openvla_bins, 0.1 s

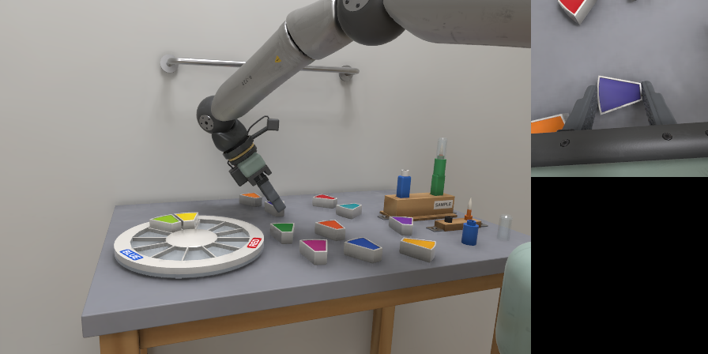R 22 54 791, 54 79 28, 23 19 -96, 50. Camera 1009, 2 -98 -19

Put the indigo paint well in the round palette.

128 122 126 128 126 128 92
